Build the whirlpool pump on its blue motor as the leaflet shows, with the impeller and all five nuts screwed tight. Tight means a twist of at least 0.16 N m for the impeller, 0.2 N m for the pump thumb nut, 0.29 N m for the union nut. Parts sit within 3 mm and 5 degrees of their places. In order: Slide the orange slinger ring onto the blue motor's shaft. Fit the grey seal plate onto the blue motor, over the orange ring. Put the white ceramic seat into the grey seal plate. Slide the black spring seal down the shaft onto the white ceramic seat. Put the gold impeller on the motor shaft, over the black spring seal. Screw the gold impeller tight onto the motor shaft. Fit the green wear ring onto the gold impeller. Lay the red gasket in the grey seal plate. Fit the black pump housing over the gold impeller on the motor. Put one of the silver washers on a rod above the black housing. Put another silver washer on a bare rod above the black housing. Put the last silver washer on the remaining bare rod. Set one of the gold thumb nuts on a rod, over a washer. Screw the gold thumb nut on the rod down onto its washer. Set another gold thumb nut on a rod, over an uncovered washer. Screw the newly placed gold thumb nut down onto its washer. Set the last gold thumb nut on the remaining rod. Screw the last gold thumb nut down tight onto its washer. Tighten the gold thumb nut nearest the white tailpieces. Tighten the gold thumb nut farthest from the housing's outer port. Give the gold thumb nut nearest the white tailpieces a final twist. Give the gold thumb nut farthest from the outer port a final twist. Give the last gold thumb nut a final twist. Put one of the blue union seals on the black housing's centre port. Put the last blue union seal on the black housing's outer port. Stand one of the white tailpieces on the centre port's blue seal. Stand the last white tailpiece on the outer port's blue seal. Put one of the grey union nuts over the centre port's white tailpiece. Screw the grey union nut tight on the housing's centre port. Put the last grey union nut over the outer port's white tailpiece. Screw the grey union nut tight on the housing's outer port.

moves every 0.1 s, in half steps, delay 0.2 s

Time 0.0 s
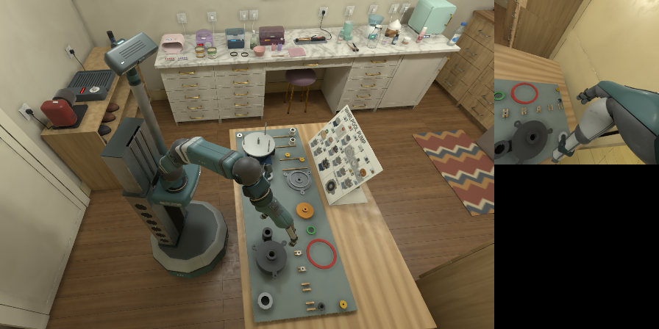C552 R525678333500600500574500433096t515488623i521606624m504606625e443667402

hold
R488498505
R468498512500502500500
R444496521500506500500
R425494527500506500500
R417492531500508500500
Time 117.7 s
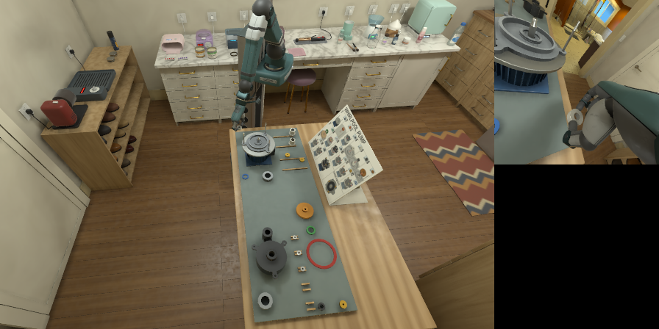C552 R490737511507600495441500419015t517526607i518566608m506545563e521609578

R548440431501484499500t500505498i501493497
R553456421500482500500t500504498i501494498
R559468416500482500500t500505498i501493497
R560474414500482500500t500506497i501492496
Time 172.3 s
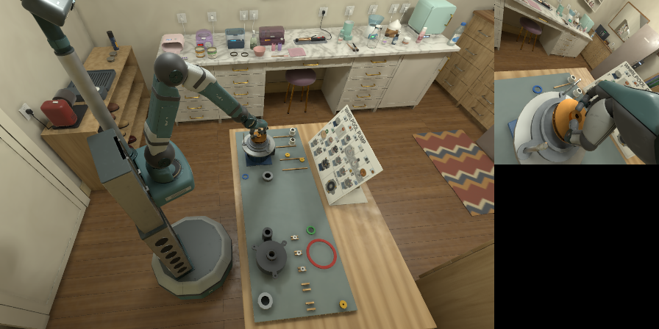C552 R516719474500600501586500550011t516529607i518564609m506545563e443600427

R501500499t500497499i499504499m500500506
R501500499m500500506
Rm500500506
Rm500499505
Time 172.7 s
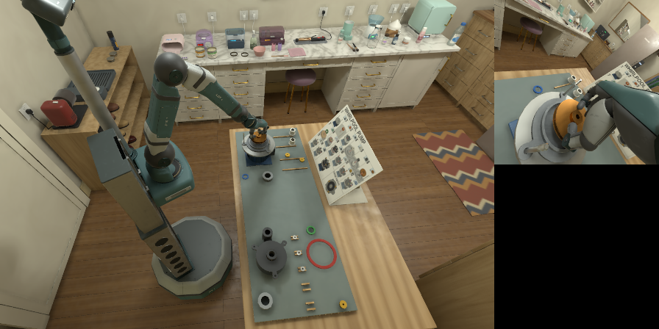C552 R516719474500600500586500551020t516522606i517571608m506544567e443600427

hold
Rt501501500
hold
R499498501
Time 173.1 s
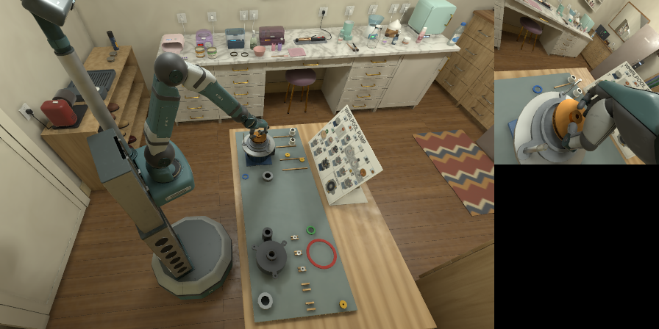C552 R516719474500600500586500551019t517523606i517571608m506543574e443600427

R497486503
R494472505500498500500
R489460515500494500500
R484454525499492501500
R483458526499492501500m500500501
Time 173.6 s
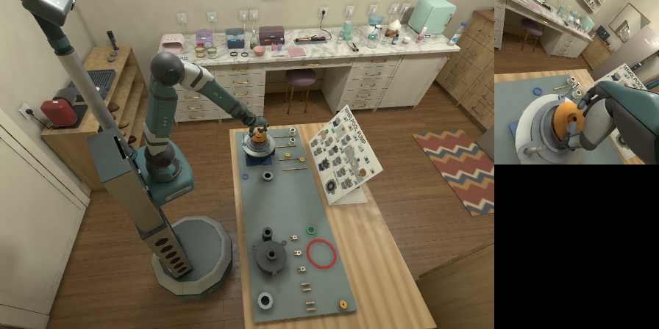C552 R515715475500600500586500552019t517523606i517571608m506543574e441599426

R483466523500494500500
R489480515
hold
hold
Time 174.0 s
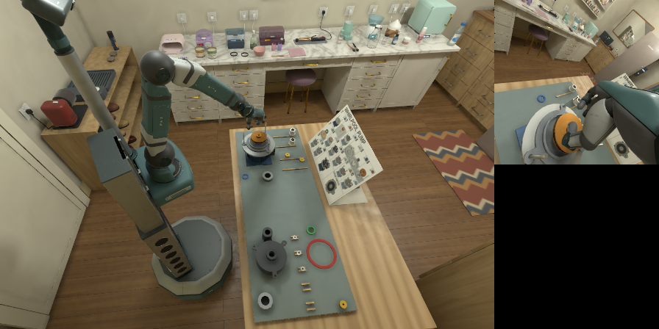C552 R512706480500600500583500556019t517524606i517571608m506543574e435597423

hold
hold
Rt513505503i500507503m500500506
Rt536524501i500528510m498511531
Rt547543490i502553502m497554550
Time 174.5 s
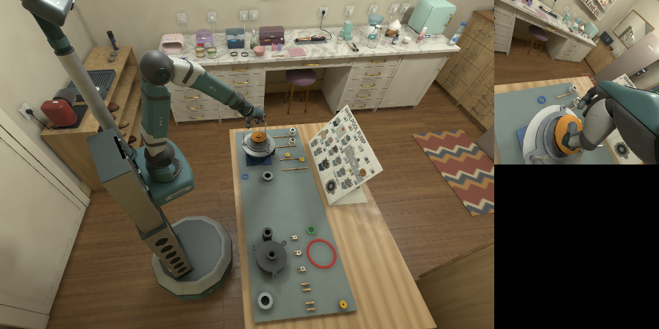C552 R511706480500600500583500556018t517524606i517571608m506543575e434597423

Rt537557475i506561485m498597528
Rt508559466i508543480m500597495
Rt491542472i508519486m501560476
Rt493520484i505503497m501513491
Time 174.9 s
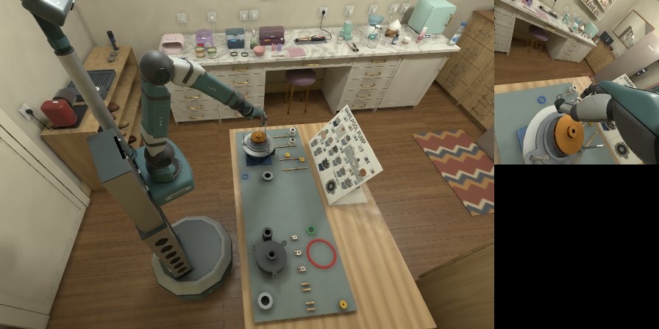C552 R511706480500600500583500556031t566562600i518623612m503593626e434597423

Rt495502500i499489511m500494505
Rt497486511i492461526m499457520
Rt487472516i491430527m500414502
Rt475460510i495424515m502408466
